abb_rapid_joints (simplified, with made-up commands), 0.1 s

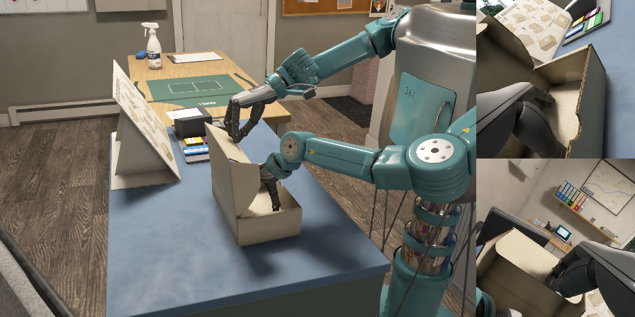R joints 64 19 -60 102 14 -81 66, 589 -32 1051, 34 15 -93, 94 -1 34, 0, tips 14 46 123, 21 50 125, 3 46 123. L joints 67 16 -82 77 45 -49 29, 549 -14 866, 2 -1 -100, -77 64 -3, 96, tips 16 9 123, 21 -106 124, 4 -106 125. Torso joints 341. Base. Camera 809 801 1430, -23 -86 -45, -97 26 0
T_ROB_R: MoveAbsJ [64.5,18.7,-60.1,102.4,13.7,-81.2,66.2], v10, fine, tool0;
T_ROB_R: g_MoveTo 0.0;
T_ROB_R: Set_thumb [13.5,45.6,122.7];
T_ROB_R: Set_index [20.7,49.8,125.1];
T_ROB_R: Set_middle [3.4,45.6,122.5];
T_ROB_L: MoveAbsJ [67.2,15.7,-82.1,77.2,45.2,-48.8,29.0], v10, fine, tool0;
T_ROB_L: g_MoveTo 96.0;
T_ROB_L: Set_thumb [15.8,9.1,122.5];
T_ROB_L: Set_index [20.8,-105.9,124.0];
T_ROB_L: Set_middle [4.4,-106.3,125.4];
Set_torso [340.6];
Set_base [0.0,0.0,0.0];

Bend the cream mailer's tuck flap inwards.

T_ROB_R: MoveAbsJ [64.4,18.7,-60.1,101.9,13.7,-80.9,66.2], v30, fine, tool0;
T_ROB_R: Set_thumb [18.1,68.3,110.8];
T_ROB_R: Set_index [19.5,32.4,116.2];
T_ROB_R: Set_middle [4.7,41.1,120.0];
T_ROB_L: MoveAbsJ [66.8,15.1,-82.6,75.6,46.3,-49.0,28.3], v80, fine, tool0;
T_ROB_L: g_MoveTo 85.3;
T_ROB_L: Set_thumb [16.9,7.4,123.1];
T_ROB_L: Set_index [20.9,-106.8,123.2];
T_ROB_L: Set_middle [4.1,-101.1,126.4];
